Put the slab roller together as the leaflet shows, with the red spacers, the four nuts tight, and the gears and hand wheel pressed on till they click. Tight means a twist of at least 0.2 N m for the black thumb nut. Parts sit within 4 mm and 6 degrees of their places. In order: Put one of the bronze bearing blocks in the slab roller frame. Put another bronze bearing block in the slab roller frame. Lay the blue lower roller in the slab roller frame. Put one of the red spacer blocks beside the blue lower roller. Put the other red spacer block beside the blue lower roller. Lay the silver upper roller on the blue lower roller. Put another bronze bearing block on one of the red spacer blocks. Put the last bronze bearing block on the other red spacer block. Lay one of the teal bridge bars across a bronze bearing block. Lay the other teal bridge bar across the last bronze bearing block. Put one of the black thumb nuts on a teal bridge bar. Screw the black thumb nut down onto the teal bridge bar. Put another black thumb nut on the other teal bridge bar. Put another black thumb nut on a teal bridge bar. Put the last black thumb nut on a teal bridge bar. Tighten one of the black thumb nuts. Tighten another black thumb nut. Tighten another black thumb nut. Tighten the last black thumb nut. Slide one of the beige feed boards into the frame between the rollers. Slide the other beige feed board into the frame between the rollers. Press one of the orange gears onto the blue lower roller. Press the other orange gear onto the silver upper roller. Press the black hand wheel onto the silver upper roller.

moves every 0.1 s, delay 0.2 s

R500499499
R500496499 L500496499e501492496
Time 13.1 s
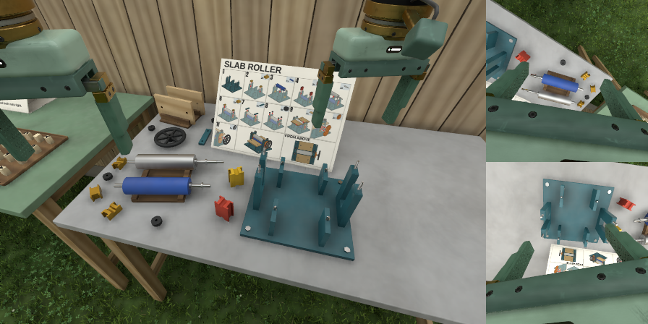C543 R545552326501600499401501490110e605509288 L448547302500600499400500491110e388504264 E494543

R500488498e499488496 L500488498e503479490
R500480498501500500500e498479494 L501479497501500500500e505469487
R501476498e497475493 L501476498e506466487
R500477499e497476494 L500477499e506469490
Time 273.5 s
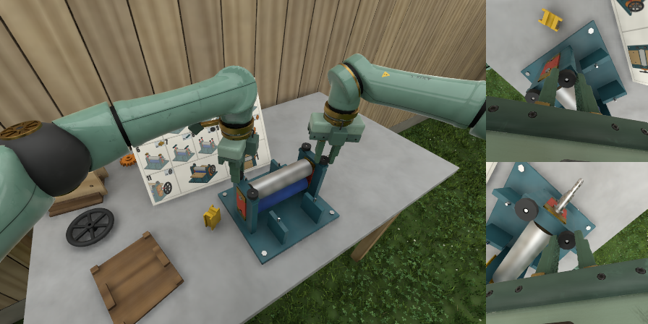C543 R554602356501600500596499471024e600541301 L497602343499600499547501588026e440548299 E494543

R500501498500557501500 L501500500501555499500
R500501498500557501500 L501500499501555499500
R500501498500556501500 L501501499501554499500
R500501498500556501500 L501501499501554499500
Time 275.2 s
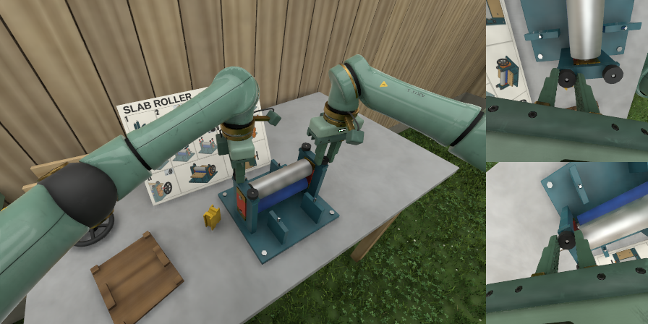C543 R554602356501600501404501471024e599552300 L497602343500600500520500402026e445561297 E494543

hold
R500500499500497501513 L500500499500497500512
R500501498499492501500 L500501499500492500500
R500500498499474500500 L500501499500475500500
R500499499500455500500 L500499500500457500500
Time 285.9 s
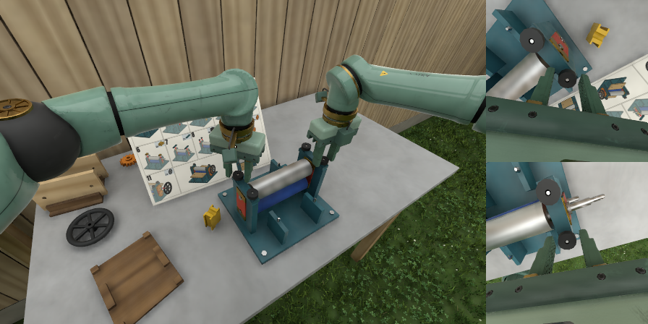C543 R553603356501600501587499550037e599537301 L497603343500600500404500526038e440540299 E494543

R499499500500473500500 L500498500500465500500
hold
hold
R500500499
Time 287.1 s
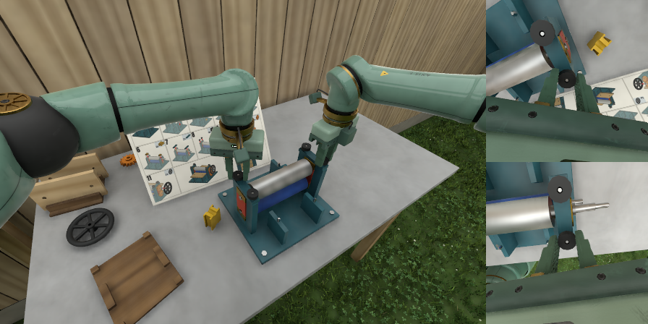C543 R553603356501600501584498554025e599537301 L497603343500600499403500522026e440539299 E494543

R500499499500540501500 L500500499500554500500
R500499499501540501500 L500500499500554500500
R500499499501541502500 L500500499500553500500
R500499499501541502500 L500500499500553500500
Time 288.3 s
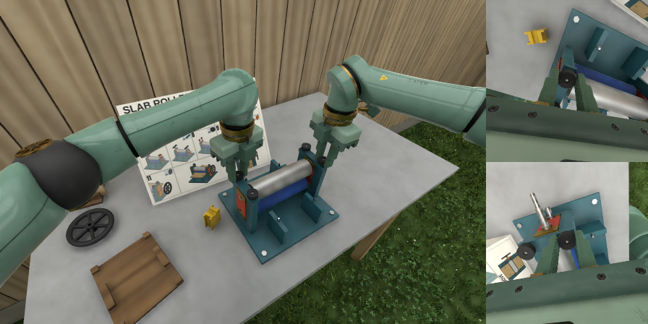C543 R554603356502600500531499405025e600544301 L497603343499600499588501547026e442555298 E494543

R500500499501541501500 L500500498500554500500
R500500499502541501500 L500500498500554500500
R500500499502539500500 L500500498500552500500
R500499499500487500500 L500499499500482500500
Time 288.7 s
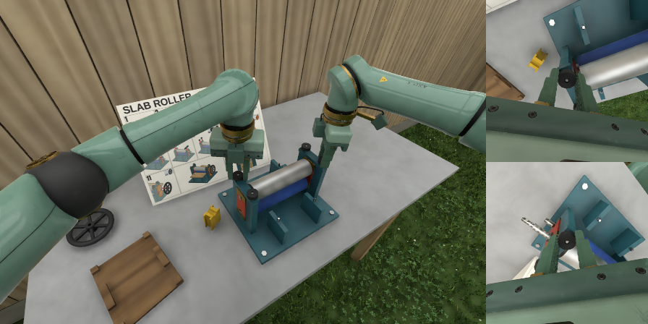C543 R553603356501600500475500403025e600547300 L497603343499600500596501472026e443559297 E494543

hold
hold
hold
hold
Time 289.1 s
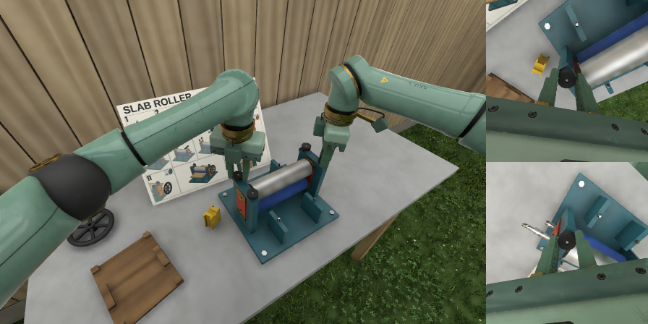C543 R554603356501600500478500402024e600546301 L497603343499600500597501477026e443558297 E494543

L500499499500523500500
L500499499500546500500
L500499499500557500500
L499499499500557500500
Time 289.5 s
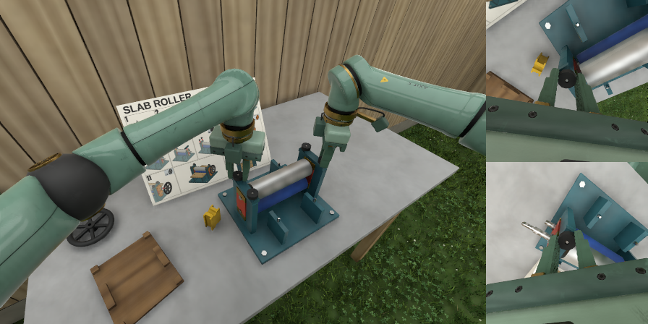C543 R554603356501600500479500402024e600546301 L497603343499600500591501458026e443560297 E494543

L499499499500557500500
L500499499500493500500
hold
hold
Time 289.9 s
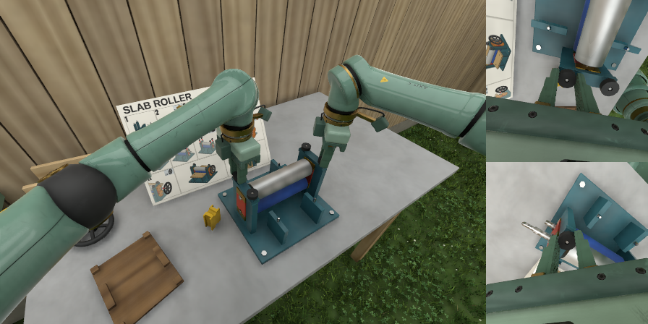C543 R554603356501600500479500402024e600546301 L497603343500600500539500408024e444562296 E494543

hold
hold
R500499499500505500500 L500499499500505500500
R500499499500510500500 L500499499500510500500
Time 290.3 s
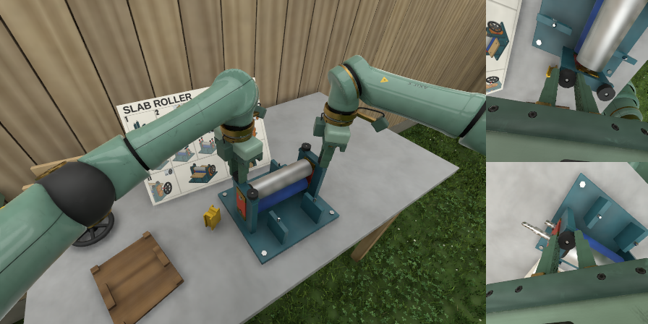C543 R554603356501600500479500402024e600546301 L497603343499600500564500423024e444561297 E494543

R500499499500513500500 L500499499500512500500
R500499499500514500500 L500499499500513500500
R500499499500515500500 L500499499500513500500
R500499499500515500500 L500499499500513500500
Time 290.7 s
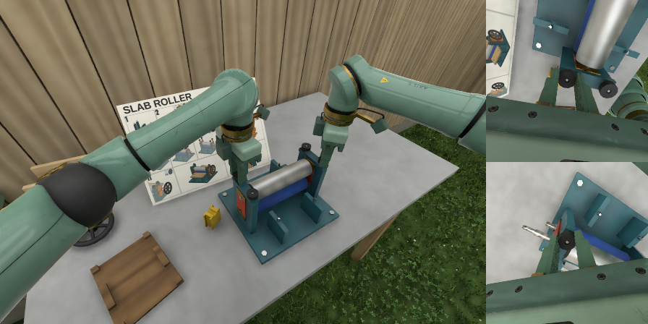C543 R554603356501600500466500406024e600547301 L497603343500600500552500415024e444562296 E494543

R500499499500515500500 L500499499500513500500
R500499499500515500500 L500499499500513500500
R500499499500515500500 L500499499500513500500
R500499499500514500500 L500499499500513500500
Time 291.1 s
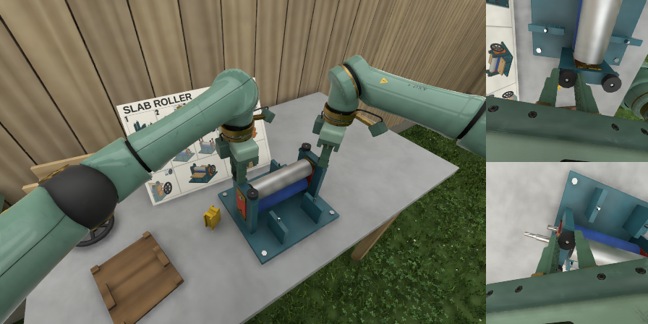C543 R554603356501600500452500412024e600547301 L497603343500600500539500408024e444562296 E494543

R500499499500510500500 L500499499500509500500
hold
hold
R500499500501503500518 L500499499500502500519
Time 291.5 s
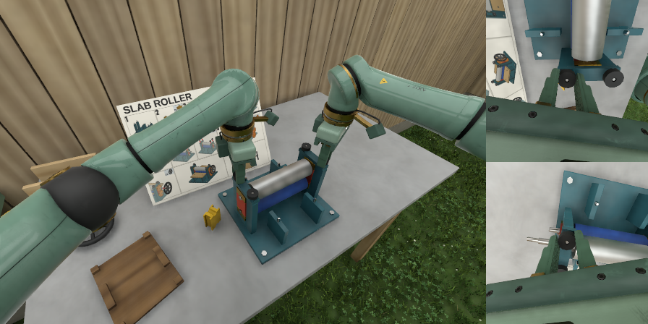C543 R554603356501600499442500419024e600548301 L497603343500600500527500404024e445563296 E494543

hold
hold
hold
R500497499 L499498500
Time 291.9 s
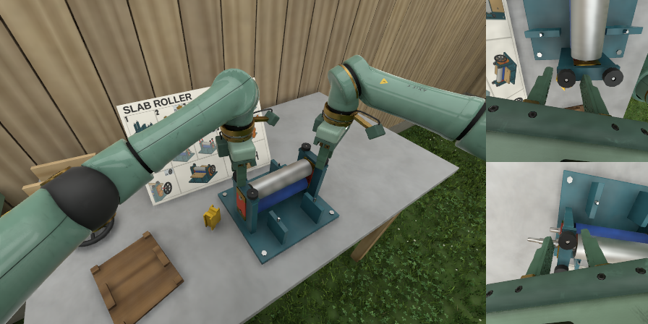C543 R554603356501600500440501420042e600548301 L497603343500600500526500403043e445563296 E494543

R502484496 L494487499
R507470490500499500500 L485477497500498500500
R519463474500498501500 L464478494500490501500
R531465459500497501500 L445487492500480502500
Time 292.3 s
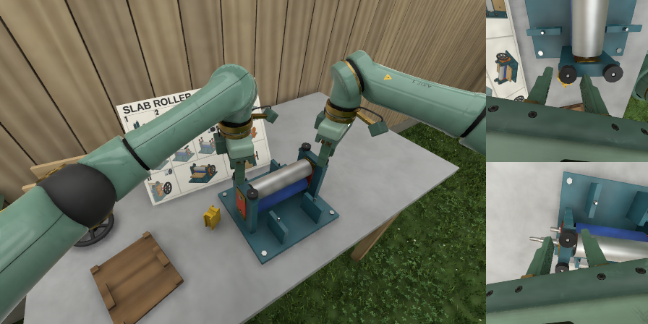C543 R555597355501600500440501420042e602545299 L495598343500600500526500404043e442560297 E494543

R539470450499496500500 L434495491499471503500
R542474448499495500500 L432498490499466504500
R543476447499494500500 L431500490499462505500
R543477446499494500500 L431501490499459505500
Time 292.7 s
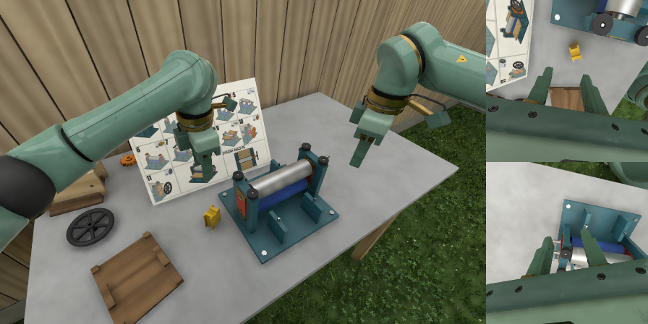C543 R567585339500600501443501418042e615541290 L473595340497600500554502416043e425557296 E494543

R542478445499494500500 L431502490500456505500
R542479446499495500500 L430502490501454506500
R539481450499496500500 L430502490502453507500
R534484457499496500500 L431502490503452507500
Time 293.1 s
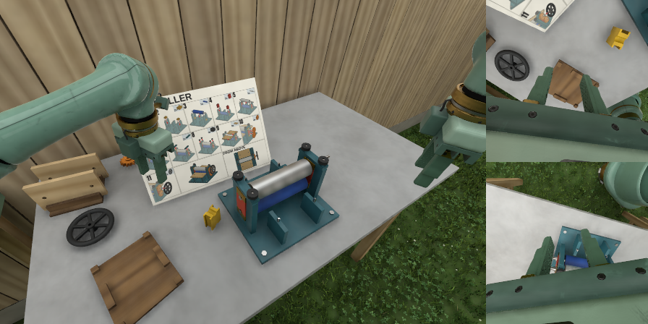C543 R585576317500600501450501413042e631538267 L445595336491600497592507460043e402552288 E494543

R524488469 L431503490505451507500
R515492481 L431504490505451508500
R507496491 L431503491506452508500
L432503491507453509500
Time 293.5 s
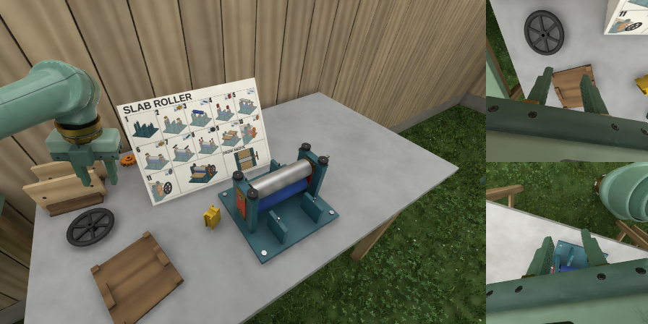C543 R598569302499600501454501411042e638539246 L413597331483598493591518537043e384546275 E494543

L432503491507454509500
L432504490508455509500
L432504490509457509500
L433503491509459509500
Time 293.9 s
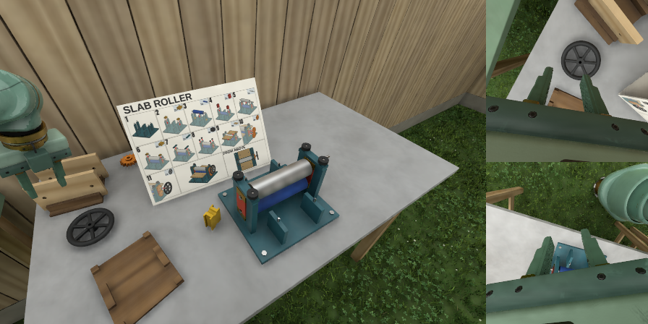C543 R599569301499600501454500411042e638539245 L388598328478597490552520583043e377544267 E494543

L433503491509462508500
L433504491509466508500
L436504491508470508500
L443504492507475507500
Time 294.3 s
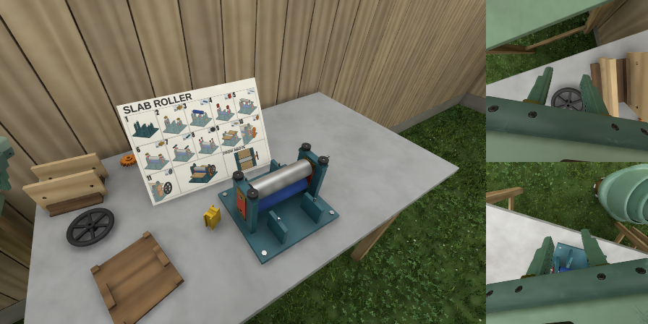C543 R599569301499600500454500411042e638539245 L360600324473595488496511599043e372544259 E494543

L458502494505485504500
L472501496503493502500
L481500498501498502500
L486500499
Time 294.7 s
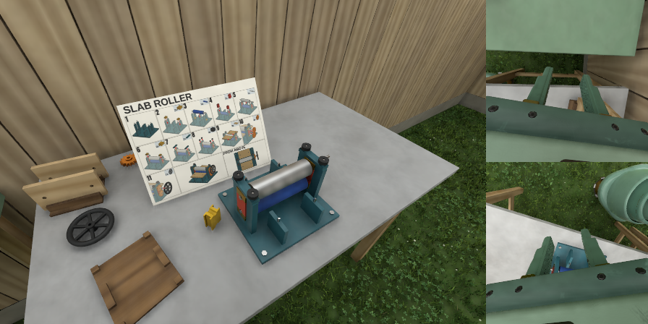C543 R599569301500600500454500411042e639539245 L339601321470594487465502594043e372545257 E494543

L492500500
hold
hold
hold
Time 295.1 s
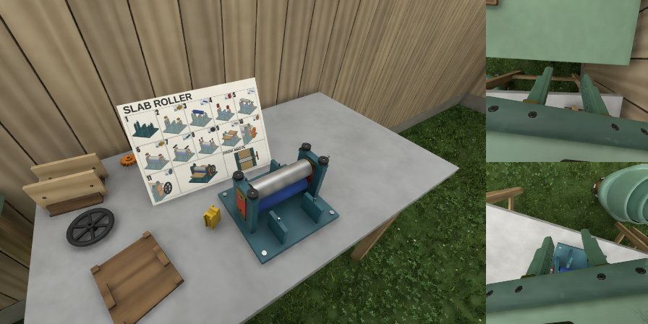C543 R599569301500600500454500411042e639539245 L334601320468594487464501593043e372545258 E494543

hold
hold
L500500500
L501500501
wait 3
